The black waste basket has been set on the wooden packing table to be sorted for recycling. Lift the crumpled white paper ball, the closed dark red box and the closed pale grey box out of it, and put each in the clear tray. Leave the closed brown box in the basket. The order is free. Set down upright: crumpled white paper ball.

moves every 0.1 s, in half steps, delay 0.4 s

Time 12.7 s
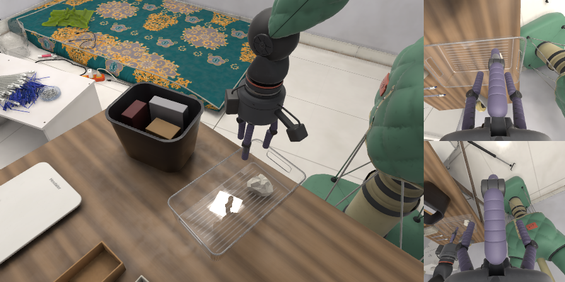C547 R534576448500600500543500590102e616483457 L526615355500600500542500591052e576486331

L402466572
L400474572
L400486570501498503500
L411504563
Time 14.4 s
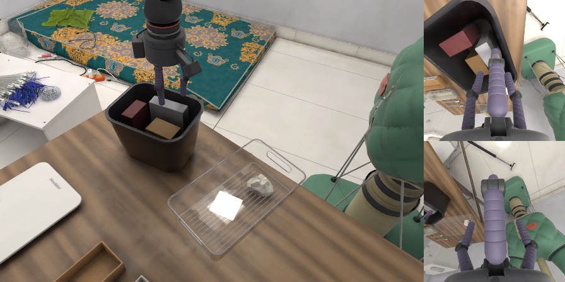C547 R534576448500600500543500590102e616483457 L482609385500600500538500592052e554507355

L502532501
L502520501
hold
hold
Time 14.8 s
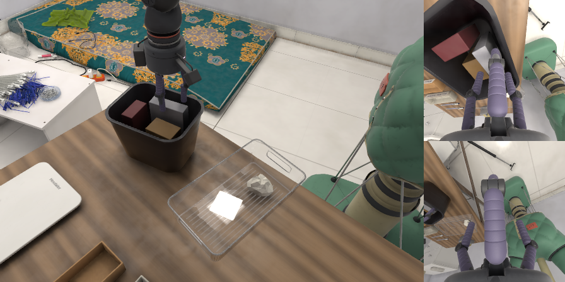C547 R534576448500600500543500590102e616483457 L482615385501600500539500592052e552510355

L504496501499500502489
hold
hold
hold
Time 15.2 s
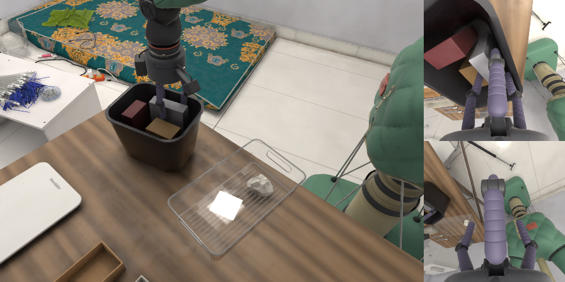C547 R534576448500600500543500590102e616483457 L482620385501600500539500592052e551513356

hold
hold
L502496501500500500497
hold
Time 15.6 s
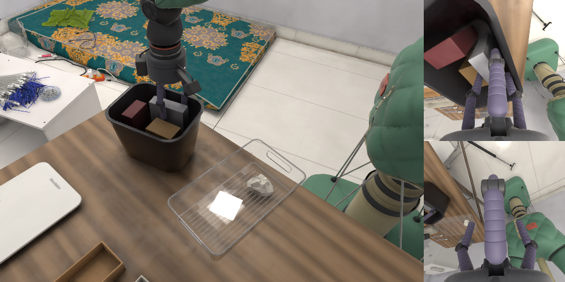C547 R534576448500600500543500590102e616483457 L482620385500600500539500592052e551513356

L502496501500500500490
L502496501500500500490
hold
L504496501500498500510
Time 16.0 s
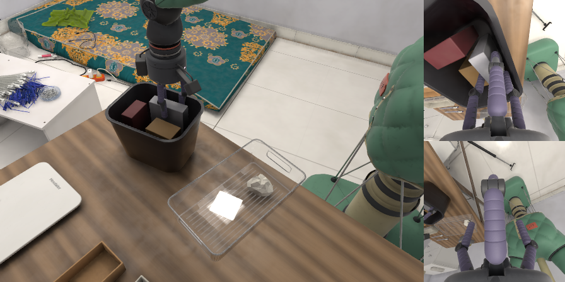C547 R534576448500600500543500590102e616483457 L482620385500600500539500592041e551513356

hold
hold
hold
L502496501500502500497
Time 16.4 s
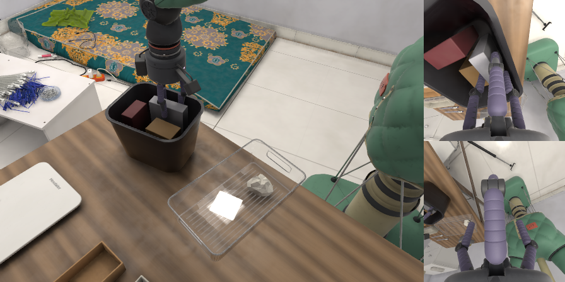C547 R534576448500600500543500590102e616483457 L482620385500600500539500592039e551513356

hold
hold
hold
hold
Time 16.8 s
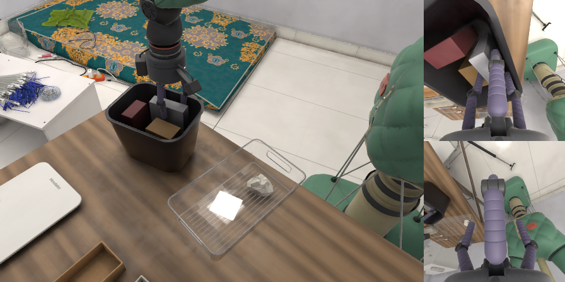C547 R534576448500600500543500590102e616483457 L482620385500600500538500592050e551513356

L502480501
L502474501
L502476501
hold
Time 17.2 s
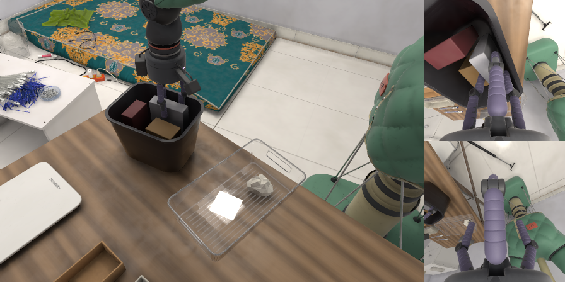C547 R534576448500600500543500590102e616483457 L482620385500600500539500592041e551513356

hold
L502482501
L502462501
L502434501
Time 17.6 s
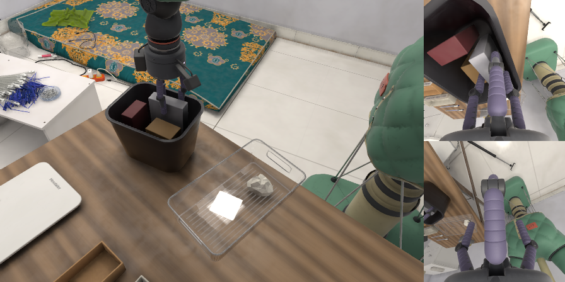C547 R534576448500600500543500590102e616483457 L482617385500600500539500592041e552511355

L504412501
L502392501
L502382501500498500500
L502386501
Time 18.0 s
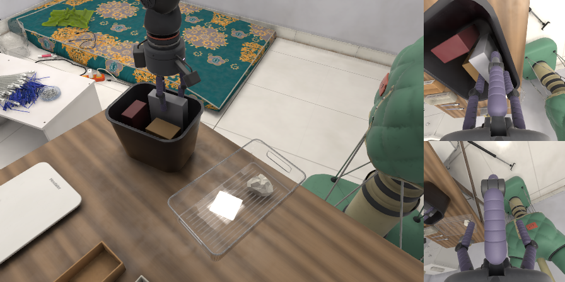C547 R534576448500600500543500590102e616483457 L482614385500600500539500592041e552510355

L504396501
L502420501
L502442501
L504468501
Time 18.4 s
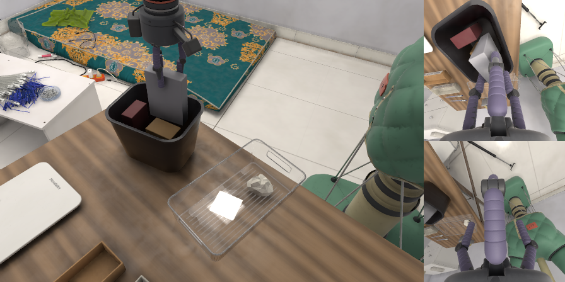C547 R534576448500600500543500590102e616483457 L482595385500600500539500592041e556502354

hold
hold
hold
L512496489
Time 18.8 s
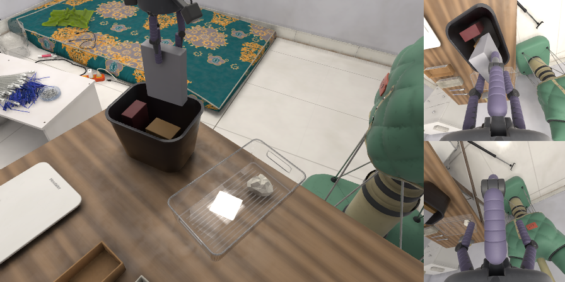C547 R534576448500600500543500590102e616483457 L482583385500600500538500592041e560496354

L525496475499502502500
L546496452499506502500
L562496436500510500500
L575496422500514500500
L582494414500518500500
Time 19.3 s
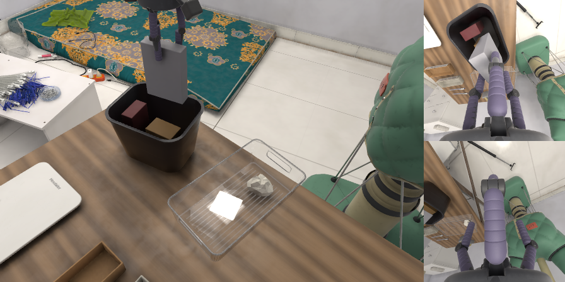C547 R534576448500600500543500590102e616483457 L482581385500600500538500592041e560495353

L588496409500520500500
L588498407500522500500
L588506407500522500500
L585516410500524500500
